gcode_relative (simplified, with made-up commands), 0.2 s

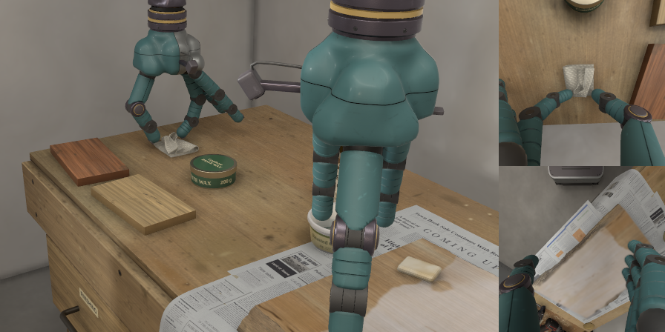R 751 57 234, 0 0 -100, 0 100 0, 202, tips 0 -119 232, 37 116 235, 0 116 235, -37 116 235. L 326 851 42, -1 -1 -100, -74 -68 1, 43, tips 0 37 232, 37 -164 207, 0 -34 234, -37 -165 206. Camera 740 -569 598, -14 90 -40, 99 17 3

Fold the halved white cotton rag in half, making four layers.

T1 G91 G1 X0.0 Y-0.1 Z0.0
T2 G91 G1 X-2.4 Y-4.2 Z0.7 A0.0 B0.0 C0.0 S30.0
T2 M100 (thumb) 0.0 -7.3 -2.4
T2 M100 (index) 0.0 7.1 5.4
T2 M100 (middle) 0.0 10.8 -3.4
T2 M100 (ring) 0.0 6.4 5.8
